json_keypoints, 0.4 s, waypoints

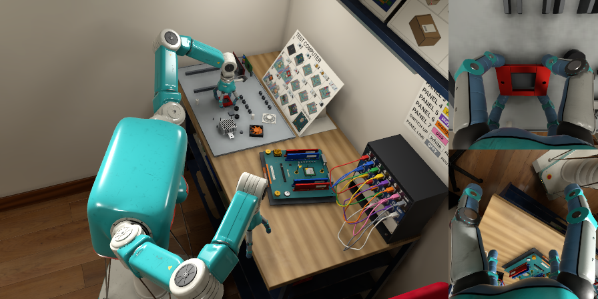R 367 -176 242, 0 -1 -100, -24 97 -1, 126, tips 0 -73 123, 72 0 123, 0 72 123, -72 0 123. L 245 656 23, 1 1 -100, 94 -33 0, 68, tips 0 41 123, 41 0 123, 0 -41 123, -41 0 123. Base. Camera 312 -854 1326, -2 68 -73, 99 9 5
{"right": {"points": [366.9, -175.7, 361.6, 384.3, -247.3, 242.0, 349.6, -105.4, 241.2], "thumb": [0.0, -72.6, 123.2], "index": [72.4, 0.0, 123.3], "middle": [0.0, 72.4, 123.3], "ring": [-72.4, 0.0, 123.3]}, "left": {"points": [244.8, 655.0, 143.2, 287.1, 641.7, 23.3, 203.7, 671.0, 23.2], "thumb": [0.0, 41.0, 122.9], "index": [40.8, 0.0, 122.8], "middle": [0.0, -40.8, 122.9], "ring": [-40.8, 0.0, 122.7]}, "base": [0.0, 0.0, 0.000]}

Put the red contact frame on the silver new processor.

{"right": {"points": [366.8, -175.8, 361.6, 384.3, -247.4, 242.0, 349.6, -105.5, 241.2], "ring": [-72.3, 0.0, 123.3]}, "left": {"points": [265.6, 632.7, 195.1, 301.0, 621.8, 75.2, 231.9, 646.7, 75.0], "thumb": [0.0, 28.2, 120.4], "index": [20.1, 0.0, 118.2], "middle": [0.0, -20.2, 118.2], "ring": [-21.2, 0.0, 118.1]}, "base": [-0.2, 0.0, 0.000]}
